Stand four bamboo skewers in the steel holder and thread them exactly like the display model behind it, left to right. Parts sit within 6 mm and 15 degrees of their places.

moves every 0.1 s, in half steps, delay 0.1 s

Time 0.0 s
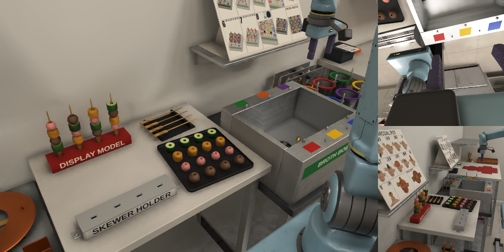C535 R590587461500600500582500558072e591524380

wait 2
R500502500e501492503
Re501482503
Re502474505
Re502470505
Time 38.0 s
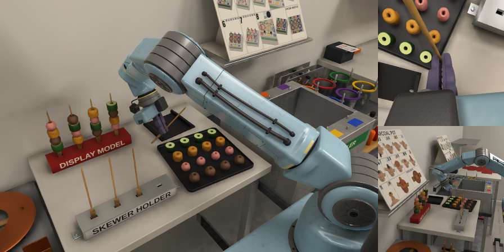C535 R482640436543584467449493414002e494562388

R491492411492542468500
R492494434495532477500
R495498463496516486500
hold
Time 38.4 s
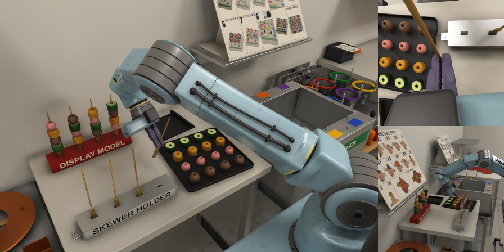C535 R480639422547575454430500428002e491563383

hold
hold
R502500488494500494500
R503498474488500489500
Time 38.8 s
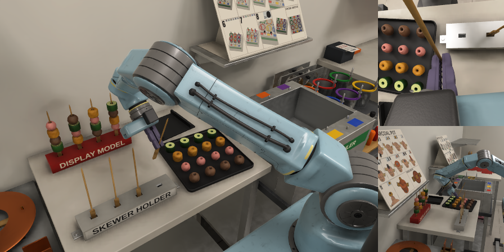C535 R481639421549573452430500429002e491564382

R503498461481500481500
R504496450477500476500
R504496446473500474500
R504498447475502475500
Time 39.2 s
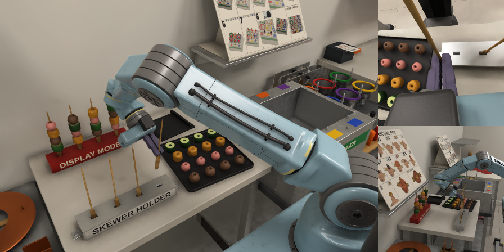C535 R481638412558558443430500429002e490565383

R502508458481502481500
R502516471486500488500
R501520485492500493500
R501522498
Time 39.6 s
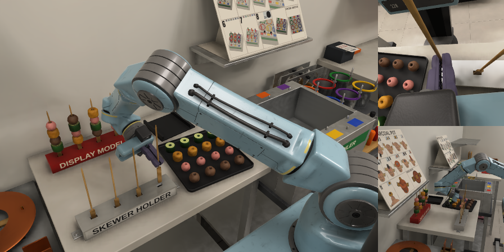C535 R482641404564542436429500429002e489570386

R500526500
R500528500
R502532501
R502532501
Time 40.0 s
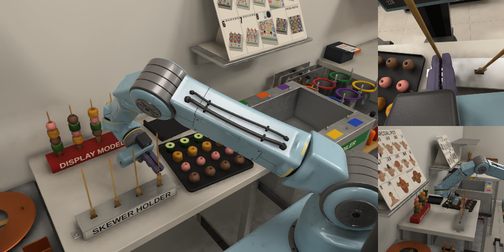C535 R482646404564542436429500429002e488573386

R502520501
hold
hold
hold
R501500503501500498510
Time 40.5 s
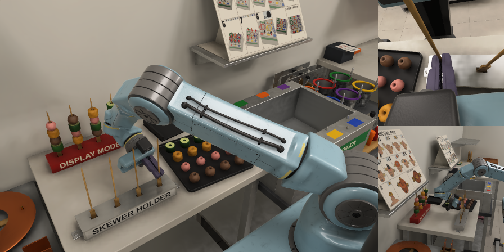C535 R482650404564542436429499429002e487577386

R501500503501500498509
R500498500
hold
R497496505504500505500
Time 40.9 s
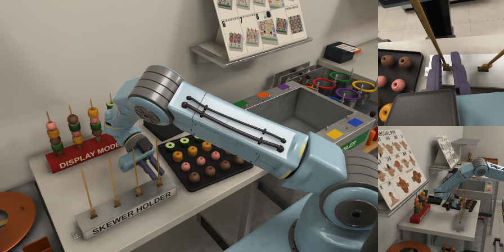C535 R482650404564542436429500429015e487577386

R491492516512500511500
R481482531522498526526
R469474545534492541500
R470476552534478550500
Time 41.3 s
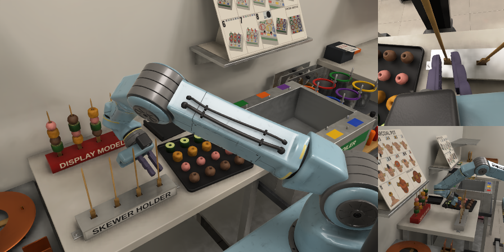C535 R479647409558558443430499428017e487571380

R480488553522458553500
R489500553510442549500
R493504551506434544500
R494508549503432540500
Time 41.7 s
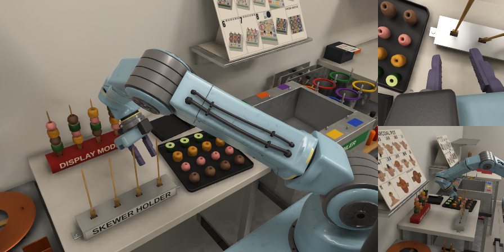C535 R475644419547582466455490411041e489564375

R495508547501430539500
R495508547500430541500
R493506542497432539500
R495508543493432537500
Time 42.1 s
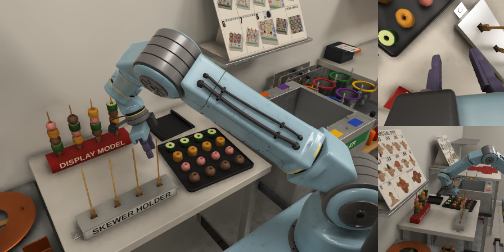C535 R474646429532594488509484402041e494555376

R497508539487430536500
R500508534482430533500
R501510532479430530500
R503510529475428525500
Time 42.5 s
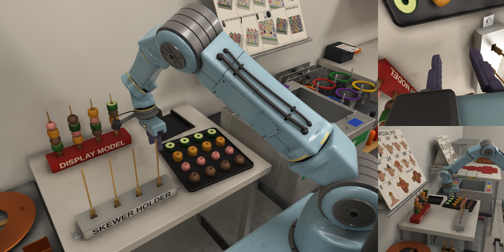C535 R473648439509599489566485426041e506548393

R507510524472428521500
R509512521468430517500
R512514520464430512500
R515514519463430510500
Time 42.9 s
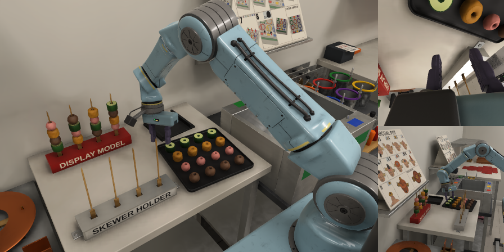C535 R475651444506595470595485473041e513554410

R517514518462430507500
R517514518463430505500
R519514519463430505500
R518512517468438505500
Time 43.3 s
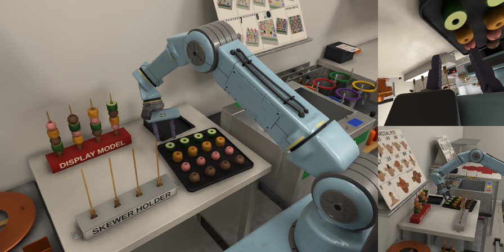C535 R478653448521586454597489522041e514566419

R513510514472452505500
R507506508482470504500
R504504505493486501500
hold
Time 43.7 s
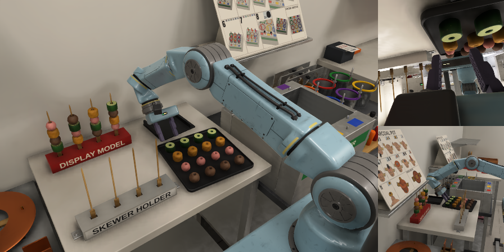C535 R481655451536577447583500556041e513579425

hold
hold
R503520495
R503540490
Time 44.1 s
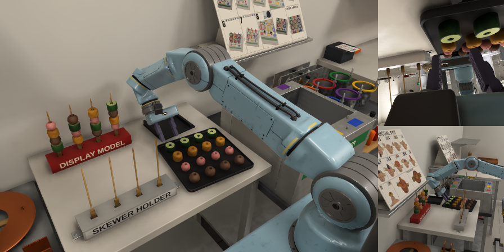C535 R481656451537577448582500558041e513580425

R504546493
R504540497
R504524502
hold
